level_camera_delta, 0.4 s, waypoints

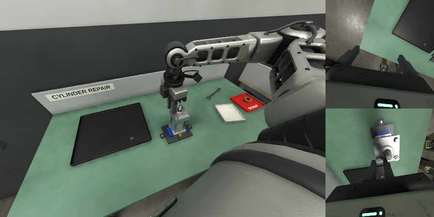R 37 319 322, 0 100 0, 42 0 -91, 20. L -409 223 77, 0 100 0, 84 0 54, 110. Base. Head -33 45. Camera 477, 0 71 71, 100 0 0

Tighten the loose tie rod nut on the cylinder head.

R499500501500512500483 L500501500 B500500500 E501500
